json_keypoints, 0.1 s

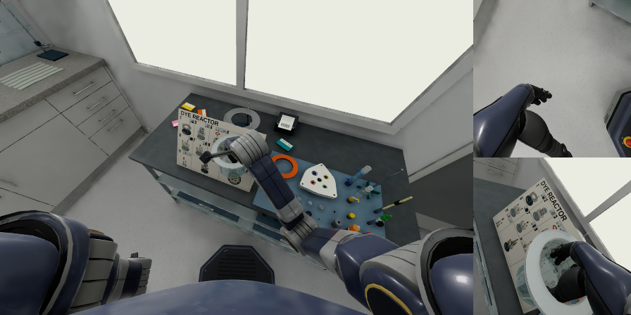R 438 32 1050, 0 0 -100, 96 29 0, 55, tips 13 24 125, 24 98 126, 6 90 127, -10 40 66, -22 39 60. L 29 468 573, -38 -44 -81, -38 -72 57, 96, tips 15 12 123, 21 -106 124, 4 -106 125, -13 -107 122, -28 -104 102. Base. Camera 104 5 1550, 57 2 -82, 4 -100 0
{"right": {"points": [437.9, 32.0, 1169.5, 402.3, 21.3, 1049.5, 474.0, 42.7, 1049.6], "thumb": [12.8, 24.1, 125.3], "index": [24.0, 98.0, 125.7], "middle": [6.3, 89.9, 126.8], "ring": [-10.1, 40.0, 66.3], "little": [-21.7, 39.0, 59.6]}, "left": {"points": [75.0, 521.3, 670.3, 6.9, 426.3, 606.3, 51.1, 510.3, 539.6], "thumb": [15.1, 12.0, 123.1], "index": [21.1, -105.7, 124.2], "middle": [4.0, -106.2, 125.3], "ring": [-12.5, -106.9, 121.5], "little": [-28.1, -104.4, 102.2]}, "base": [0.0, 0.0, 0.000]}

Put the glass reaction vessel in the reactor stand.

{"right": {"points": [437.6, 31.4, 1171.2, 382.5, 14.9, 1051.0, 493.6, 48.0, 1051.4], "thumb": [16.9, -15.1, 120.1], "index": [23.9, 98.1, 125.7], "middle": [5.1, 121.3, 116.5], "ring": [-9.7, 40.0, 66.3], "little": [-21.2, 39.0, 59.4]}, "left": {"points": [75.0, 521.0, 670.4, 6.9, 426.0, 606.3, 51.1, 510.0, 539.7]}, "base": [2.0, -0.6, 0.012]}
